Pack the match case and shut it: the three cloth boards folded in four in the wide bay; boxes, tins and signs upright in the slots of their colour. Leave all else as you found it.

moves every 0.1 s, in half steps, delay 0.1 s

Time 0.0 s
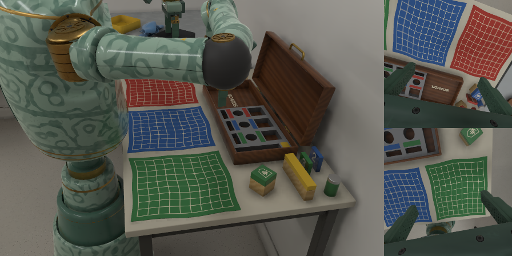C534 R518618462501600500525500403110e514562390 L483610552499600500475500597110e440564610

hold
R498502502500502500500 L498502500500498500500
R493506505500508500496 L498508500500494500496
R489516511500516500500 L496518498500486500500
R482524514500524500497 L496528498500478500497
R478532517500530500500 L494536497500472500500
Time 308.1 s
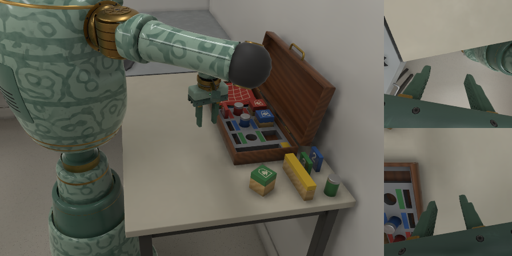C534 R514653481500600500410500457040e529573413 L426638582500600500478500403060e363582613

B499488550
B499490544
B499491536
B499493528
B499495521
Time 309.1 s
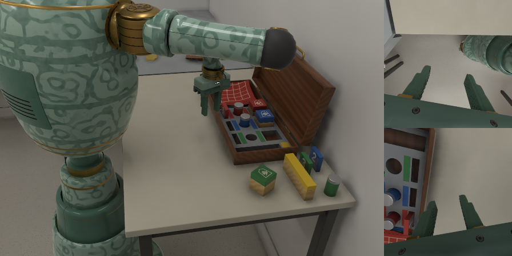C534 R517653496500600500419500441040e546573434 L412638579500600500497500400060e342582595

R505500491500500500505
R515500478500498500507
R529502459500496500500
R541502445500496500506
R547502435500496500500
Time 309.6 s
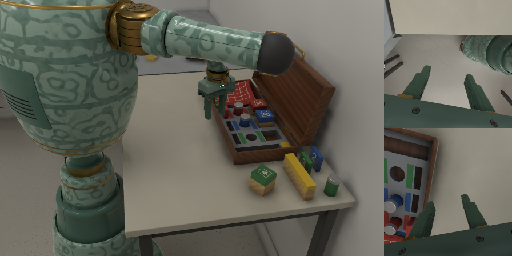C534 R522653490500600500420500440053e544573427 L412638579500600500496500400060e342582595

R549502432500494500506
R551504430500494500500
R551504430500494498506
R551504430500494498500e447500439
R549504430500494500505e449502443
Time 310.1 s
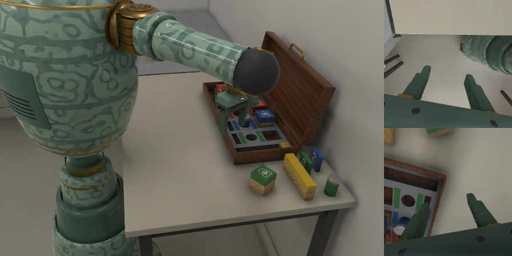C534 R535654472500600501424500436065e531574406 L412638579500600500497500400060e342582595

R551504432500496500500e452502451
R549508432498496500504
R549514434498496498500
R547522435
R544528437e478504483
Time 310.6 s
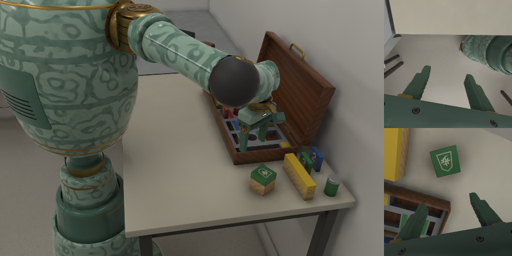C534 R547657454500600500426500432074e520573394 L412638579500600500497500400060e342582595

R540530443500500500500
R530524455
R518516472500500500505
R508508487
hold
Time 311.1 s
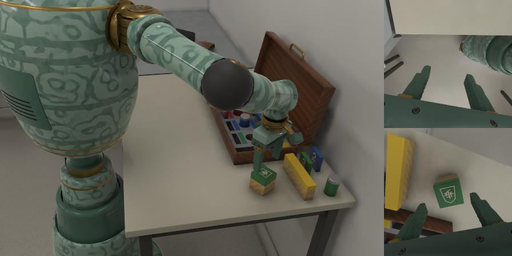C534 R555663442500600500426500432079e516574392 L412638579500600500497500400060e342582595

R500498500500500498497
hold
hold
R500500500
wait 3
R498506500
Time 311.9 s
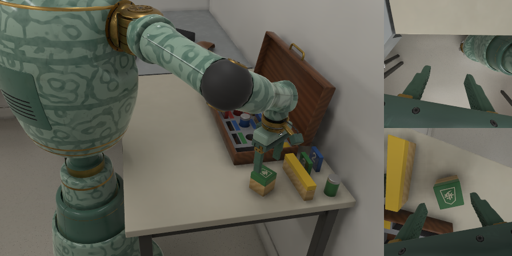C534 R555663442500600500426500432076e516574392 L412638579500600500497500400060e342582595

R498516500500500500503
R496532499500498500500
R496544499500498500495
R496548499
R498546500500500500493
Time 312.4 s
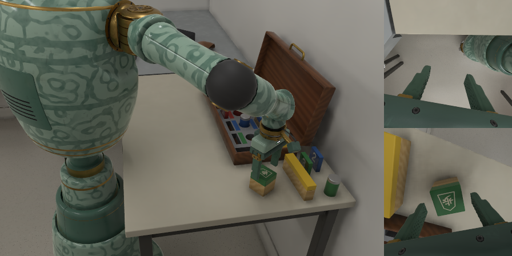C534 R555670442500600500427500432071e519574393 L412638579500600500497500400060e342582595

R498536500
R500524500
R500512500
hold
hold
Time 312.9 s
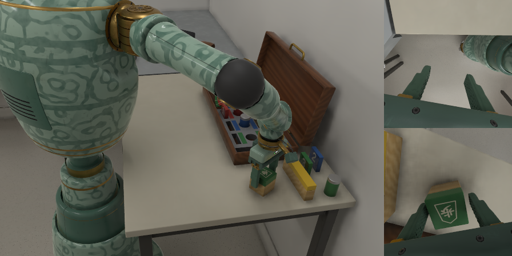C534 R554677442500600500427500432071e523576397 L412638579500600500497500400060e342582595

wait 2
R500498500500500500460
R500498500500500500460
R498500500500500500460
R498500500500500500490
R500500500500500500490
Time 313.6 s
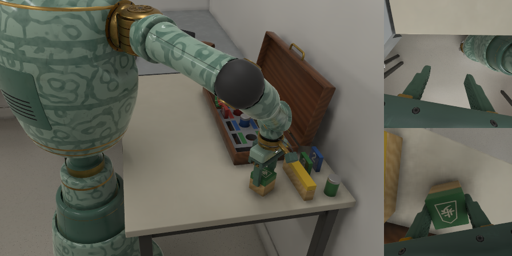C534 R554677442500600500427500432054e523576397 L412638579500600500497500400060e342582595

R500500500500500500490
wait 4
R500488500
R500476500
R498456500
R499442504
R504438519500506500500
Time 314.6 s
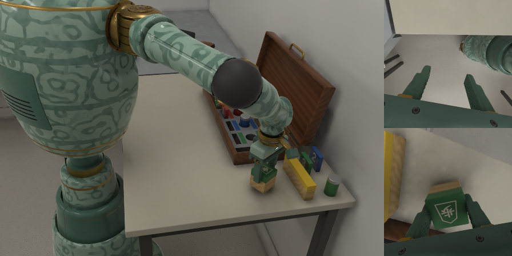C534 R554673442500600500427500432054e521574395 L412638579500600500497500400060e342582595

R508446535500512500500
R513454552500518500500
R514460560500520502500
R516468567500522502500
R517476569500522500500
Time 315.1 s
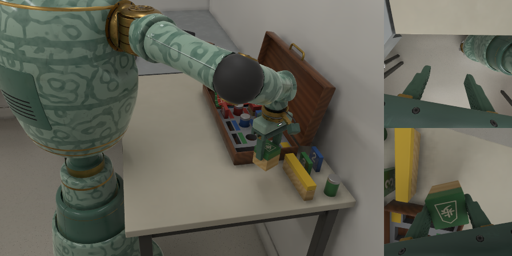C534 R557659452500600500420500441054e523572397 L412638579500600500497500400060e342582595

R519484571500522500500
R521492571500522500500
R521498571500522500500
R521498573500522498500
R521498573500522498500
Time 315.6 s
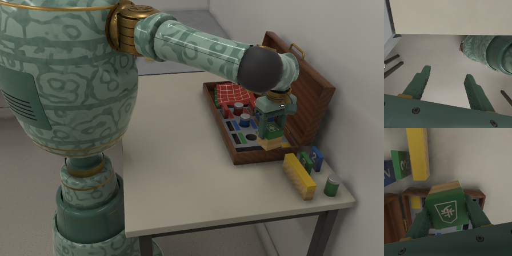C534 R562656470500600500409500458054e534573410 L412638579500600500497500400060e342582595

R521498573502522500500e536498565
R519500573502522500500e535494569
R519502571500520500500
R519510569500516498500
R518522563500512498500
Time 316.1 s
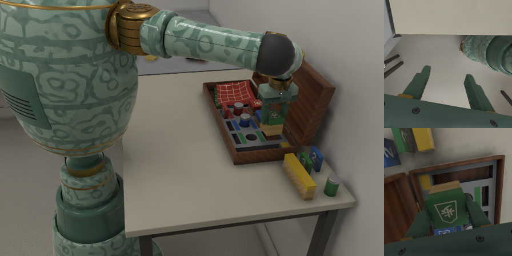C534 R569657491500600500402500478054e545573432 L412638579500600500496500400060e342582595

R514536550
R509544538502502500500
R505540521
R501528508
R500514500
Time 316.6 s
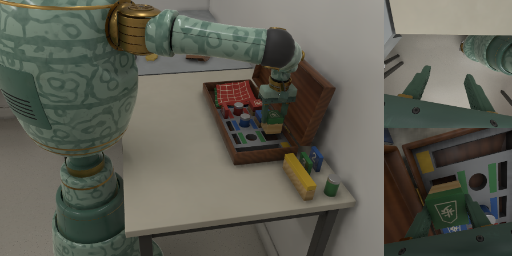C534 R572665501500600500402500482054e548576442 L412638579500600500497500400060e342582595

hold
hold
hold
R503500494
R507502491
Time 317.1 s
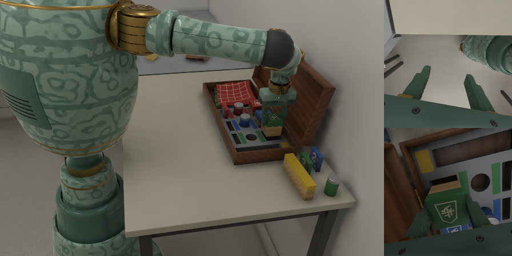C534 R572667501500600501402500482054e548577443 L412638579500600500497500400060e342582595

R505506493
R502508496
R500512500
R498516500
R498520500
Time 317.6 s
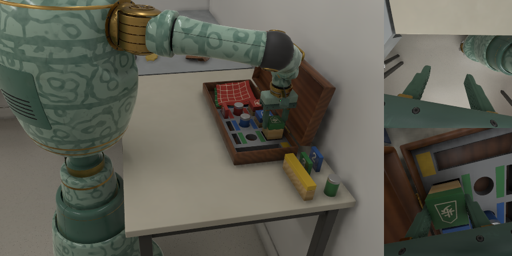C534 R573670500500600500402500482054e548578444 L412638579500600500497500400060e342582595

R500520498
R500516500
R500512500
R500506500
hold
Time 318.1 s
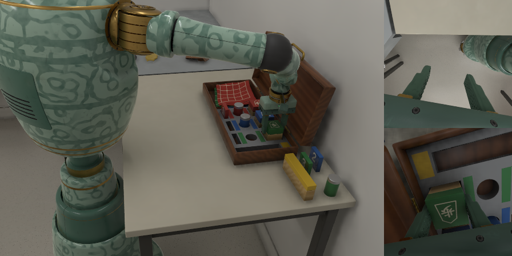C534 R573675500500600500402500482054e548580445 L412638579500600500497500400060e342582595

R498498500
hold
R500500500500500500514
R500500500500500500507
hold
hold
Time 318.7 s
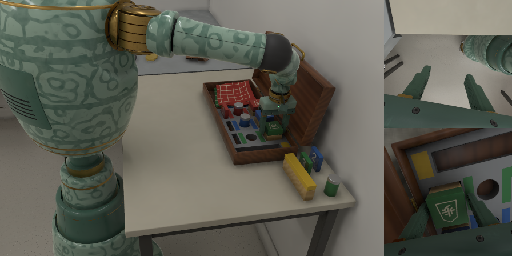C534 R573675500500600500402500482068e548580445 L412638579500600500497500400060e342582595

hold
hold
hold
hold
R500486498
R498472498
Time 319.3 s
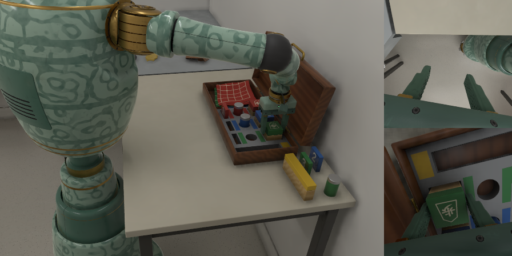C534 R573674500500600500402500482061e548580445 L412638579500600500497500400060e342582595

R499452494
R500440486500498500503
R500438468
R501446448500500500492
R503460432
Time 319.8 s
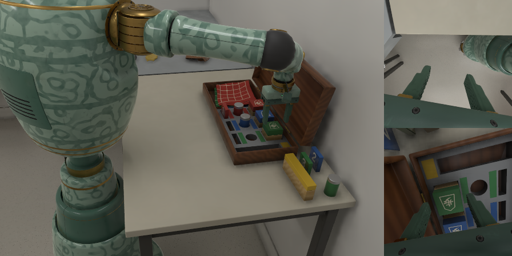C534 R573661496500600501402501481062e547575438 L412638579500600500497500400060e342582595

R508474424498500500497
R513486419498498502500
R515494417498498502496
R517498415500498500500
R519500416500498500497
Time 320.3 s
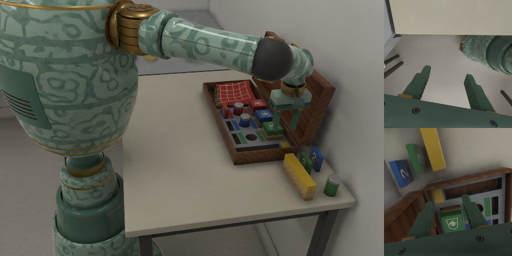C534 R575656476500600500402500481049e541573421 L412638579500600500497500400060e342582595

R521504416500498500500
R521506418
R522512424
R523516430e483506478
R519514448
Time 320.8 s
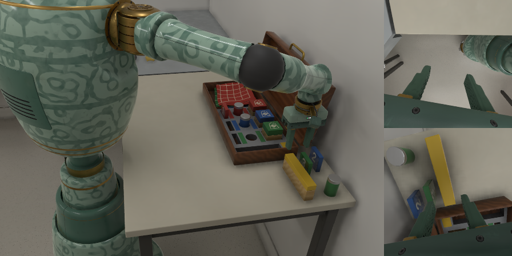C534 R580658455500600500402500479046e534573409 L412638579500600500497500400060e342582595

R513508465500498500503
R506504483
R501502494498500498496
hold
R500498502500500500500
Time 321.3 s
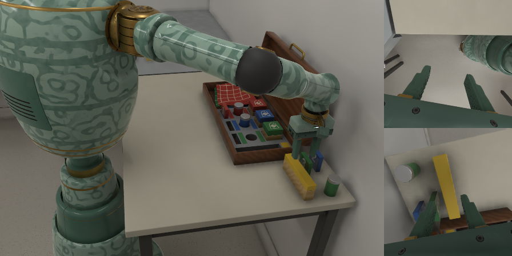C534 R583660448501600500402500479045e532574407 L412638579500600500497500400060e342583595

hold
R500500500
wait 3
R500504498
R498512498
R499524496
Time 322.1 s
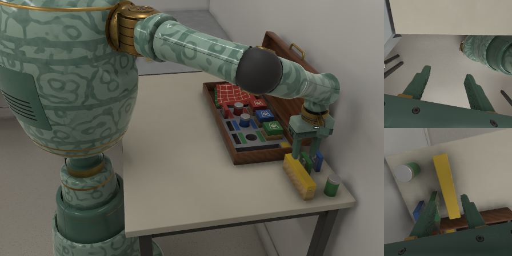C534 R583661448500600500402500479045e533574408 L412638579500600500497500400060e342583595

R499532494500500500503
R499538494
R499542494500500500495
R498542498
R498538498
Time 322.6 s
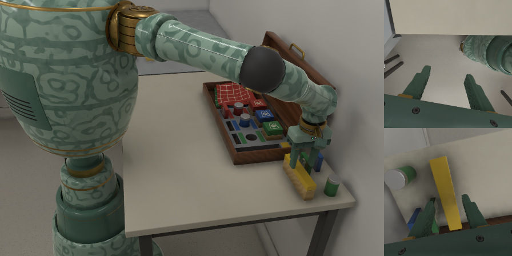C534 R582669447500600500402500479043e535574411 L412638579500600500497500400060e342583595

R498528500
R500518500
hold
hold
hold
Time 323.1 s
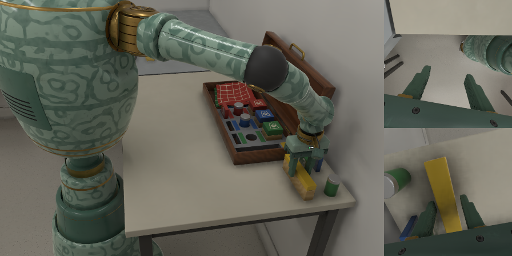C534 R582676447500600500402500478043e537575414 L412638579500600500497500400060e342583595

hold
R500500500500500500460
R500500498500500500460
R498500498500500500465
hold
hold
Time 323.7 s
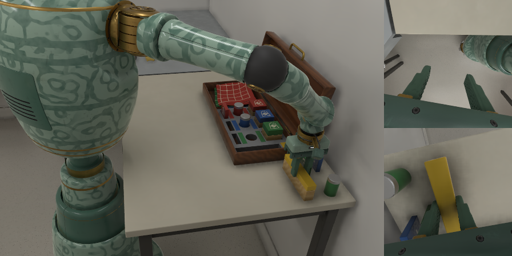C534 R582676447500600500402500478028e537575414 L412638579500600500497500400060e342583595

hold
R500488500
R500476500
R498458500
R496444499
R496436499
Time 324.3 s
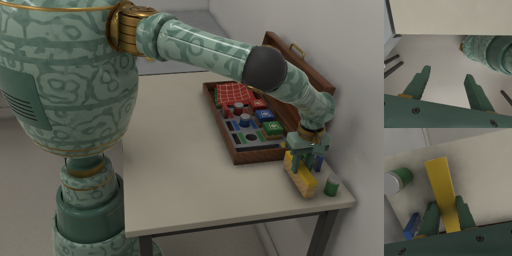C534 R582670447500600500402500479028e534574409 L412638579500600500497500400060e342583595

R492438501500502500500
R485452506500512500500
R479466509500524500500
R474478513500530502500
R472482513500530502500
